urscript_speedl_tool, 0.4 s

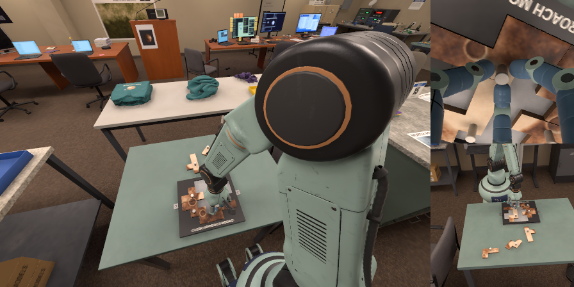R 9 627 243, 5 100 -4, -99 4 -11, 18, tips 0 -17 146, 15 8 146, -14 8 145. Base. Camera 663, 0 71 70, 100 0 0

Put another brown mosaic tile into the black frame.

speedl(in_tool([0.001, -0.001, -0.030, 0.00, 0.00, 0.00]), a=5)
rq_move(200)
set_thumb([0.000, -0.017, 0.002])
set_index([0.014, 0.007, 0.000])
set_middle([-0.018, 0.010, 0.004])
set_base([0.000, 0.000, 0.000])
